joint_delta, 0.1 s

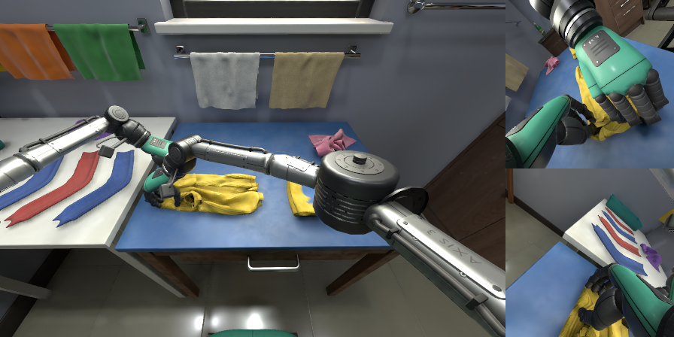R joints 87 -10 -91 56 94 -49 -29, 484 250 767, -1 0 -100, 3 100 0, 38, tips 15 21 124, 21 73 126, 4 73 125, -13 73 122, -28 76 109. L joints 82 45 -75 59 114 -76 -82, 596 262 773, -1 0 -100, -4 100 0, 0, tips 17 -47 124, 23 -62 126, 2 -49 125, -12 -48 122, -28 -50 109. Torso joints 174. Base. Head 0 33. Camera 181 0 1219, 70 0 -71, 0 -100 0

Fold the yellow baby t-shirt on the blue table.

R498502500501499502498499t500501501i500498500m500499501r500498500l500499500 L500499500498500499499500t503467480i497523491m503509495r500500500l500499500 B500500500
